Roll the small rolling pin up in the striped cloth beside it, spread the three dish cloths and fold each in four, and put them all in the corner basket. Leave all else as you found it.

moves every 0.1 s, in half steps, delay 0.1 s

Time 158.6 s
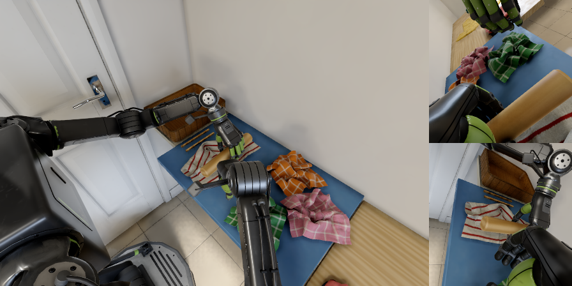C545 R507632335500600500479500598034t515522624i521571625m504571625r487572622l472574609e517615244 L509649383500600500433500574035t517480624i521430626m503430625r487430621l472433610e424617393

L489494509
L479490519
L470488528
L464486535
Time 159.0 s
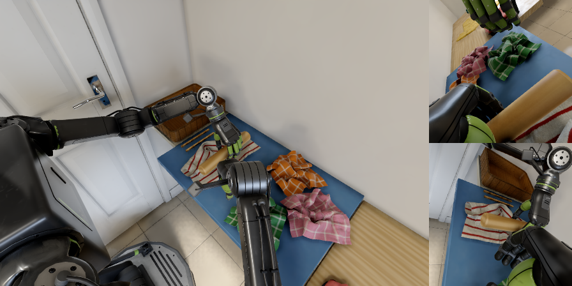C545 R507633335500600500479500598034t515522624i521571625m504571625r487572622l472574609e517615244 L507648386500600500433500574035t517480624i521430626m503430625r487430621l472433610e422618394

L463488538
L462492540500498500500
L462496540
L462498540
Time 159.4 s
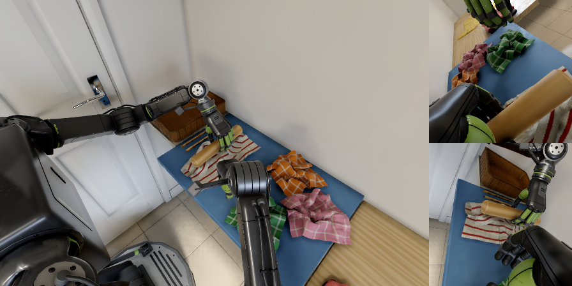C545 R507632335500600500479500598034t515522624i521571625m504571625r487572622l472574609e517615244 L498647395500600500432500574035t517480624i521430626m503430625r487430621l472433610e414619400

L463500538
L461500538
L460500540
L462500540
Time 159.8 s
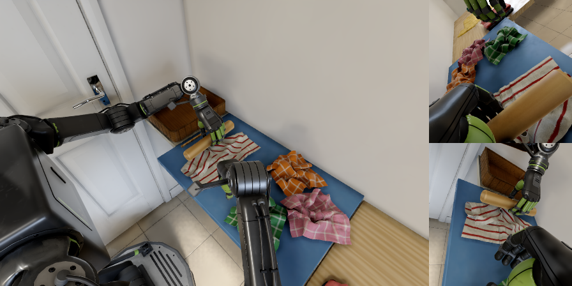C545 R507632335500600500479500598034t515522624i521571625m504571625r487572622l472574609e517615244 L490647404500600500432500574035t517480624i521430626m503430625r487430621l472433610e408620404

L463500538
L463500538
L463504538
L465508537
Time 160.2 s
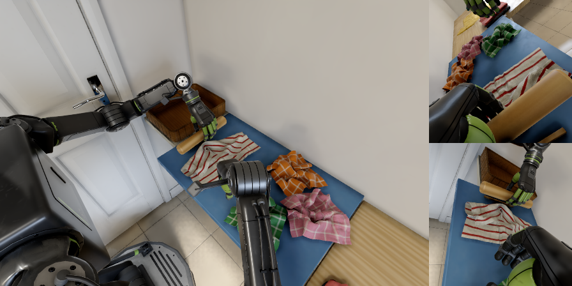C545 R507632335500600500479500598034t515522624i521571625m504571625r487572622l472574609e517615244 L483648412500600500432500574035t517480624i521430626m503430625r487430621l472433610e402620407

L466516535
L469524530
L482532517
L492536506
